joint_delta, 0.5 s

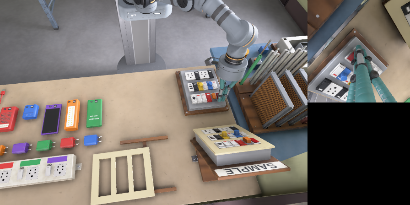R joints -15 -18 60 43 -29 77 -76, 697 314 64, 23 1 -97, 97 0 23, 2. Torso joints 640. Base. Camera 1081 -36 773, -49 7 -87, 13 99 1

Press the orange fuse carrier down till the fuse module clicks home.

R530445428604500474541498 T499 B500500500
